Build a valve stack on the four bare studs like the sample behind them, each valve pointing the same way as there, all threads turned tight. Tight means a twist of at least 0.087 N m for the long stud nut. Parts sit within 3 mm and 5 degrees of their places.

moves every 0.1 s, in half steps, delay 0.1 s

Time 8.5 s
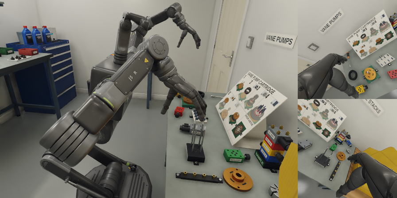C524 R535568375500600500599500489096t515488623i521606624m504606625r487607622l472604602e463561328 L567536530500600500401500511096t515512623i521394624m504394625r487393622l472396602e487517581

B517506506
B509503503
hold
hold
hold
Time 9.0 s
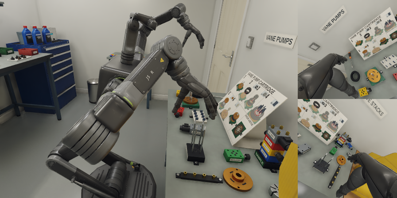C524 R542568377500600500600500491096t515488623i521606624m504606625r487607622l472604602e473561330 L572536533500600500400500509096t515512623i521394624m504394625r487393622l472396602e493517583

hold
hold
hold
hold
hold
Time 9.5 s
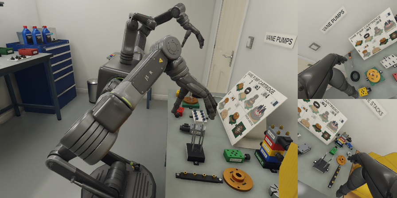C524 R543568377500600500600500491096t515488623i521606624m504606625r487607622l472604602e473561329 L572536533500600500400500509096t515512623i521394624m504394625r487393622l472396602e493517583

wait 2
Ri501500500m501500500r500484501l500495502
Ri502500500r500456492l502471507
Ri502500500m502500500r502438465l506442491
Rr503453448l507442463
Rr502479458l505468455
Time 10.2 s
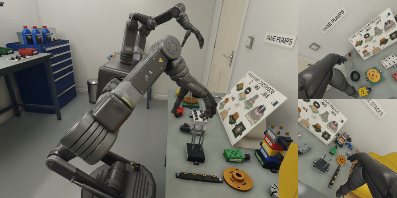C524 R543568377500600500600500491096t515488623i523605624m506606625r489549600l475557603e473561329 L572536533500600500400500509096t515512623i521394624m504394625r487393622l472396602e493517583

Rl501493470
Rl500501487
Rt500501500i500495501m500498500r500501496
R511494498502502500500t500507501i500490501m500493500
R526488496502504500500t500511501i501486501m500488500l500500499
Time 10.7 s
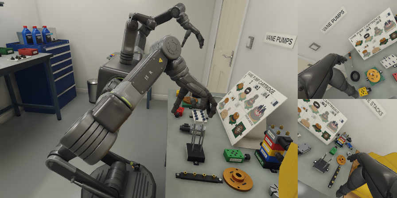C524 R543568377500600500600500491096t515488623i523604625m506606625r490539569l479539561e473561329 L572536533500600500400500509096t515512623i521394624m504394625r487393622l472396602e493517583

R554480490506508499500t500513501i501494500m500488500
R580476482509510498500t500505500i500496500m500495500
R602478479511514498500t500505500i500498500m500495500
R613482475511516496500i500497500m500498500r500500499l501500499
R615486476513516497500t500502500i500499500m500499500
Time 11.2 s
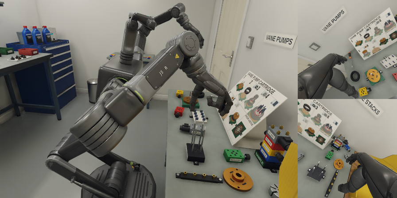C524 R559564374500600507599501483075t515502624i524591626m506592625r490540566l478539560e483553332 L572536533500600500400500509096t515512623i521394624m504394625r487393622l472396602e493517583

R617490474514516495500m500499500
R617494474512516495500
R617496474512518495500
R617496476512518495500
R617498476512516495500r500500501e568478533
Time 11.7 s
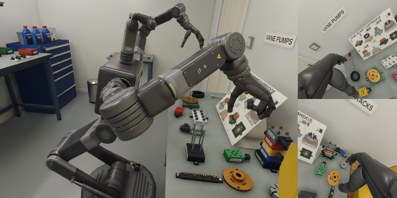C524 R588562368504598517595501470072t515503624i524590626m506591625r490540566l479539559e499546337 L572536532500600500400500509096t515512623i521394624m504394625r487393622l472396602e493517583

R617500476512516493500e569478537
R615504474512518493500
R613512475512518493500
R613522475512516493500
R608536476510516492500
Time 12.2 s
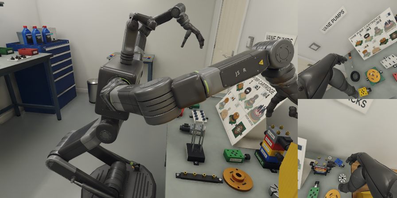C524 R616564362511596526590501457072t515503624i524590626m506590625r490540566l479539559e517544347 L573536533500600500400500509096t515512623i521394624m504394625r487393622l472396602e493517583

R602550477510516492500
R591566482508514492500e566530544
R580580482508512494500e559534545
R567592485506510493500
R556600489505508495500
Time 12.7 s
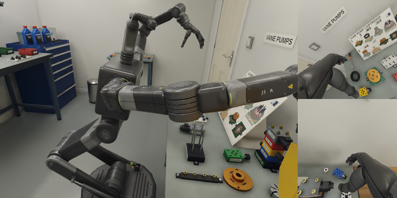C524 R639579357518593531585501448072t515503624i524590626m506590625r490540566l479539559e533551358 L573536533500600500400500509096t515512623i521394624m504394625r487393622l472396602e493516583

R545612490503508495500
R537614492503506497500
R524606493503504497500
R517592496502504499500
R511566496
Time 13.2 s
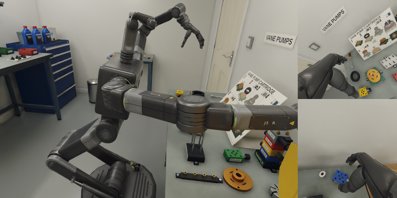C524 R649605355522592533583500444072t515503624i524590626m506590625r490540566l479539559e539565363 L573536533500600500400500509096t515512623i521394624m504394625r487393622l472396602e493516583

R508544500500502498500
R502520499
hold
hold
hold
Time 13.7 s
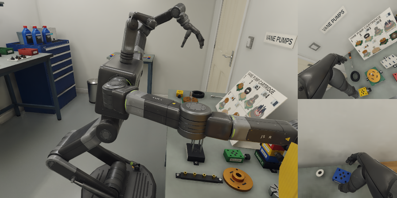C524 R650613355523591534582500443072t515503624i524590626m506590625r490540566l479539559e541569365 L573536533500600500400500509096t515512623i521394624m504394625r487393622l472396602e493516583

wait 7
R496496501
hold
hold
hold
R496508499t500505500i500496500m500496500
R497520497m500495500
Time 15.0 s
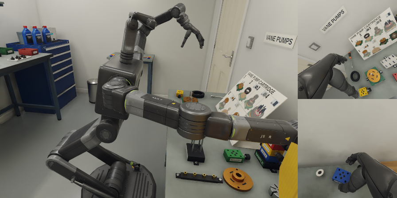C524 R650613355523591534582500443072t515503624i524590626m506590625r490540566l479539559e540569364 L573536533500600500400500509096t515512623i521394624m504394625r487393622l472396602e493516583

R495536497i500496500e501514496
R497544495t500503500i500499500r500500499e500518498
R497546497500502500500t500501500i500499500e502520500
R497538497
R496526499
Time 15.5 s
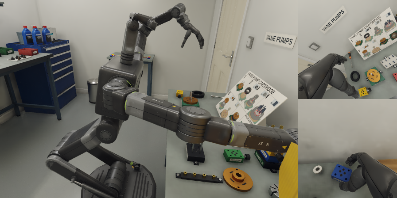C524 R650623354523591534582500442062t515509624i524586626m506586625r490540566l479539559e540573364 L573536533500600500400500509096t515512623i521394624m504394625r487393622l472396602e493517583

R496516499
R498508501l500500501
hold
hold
hold
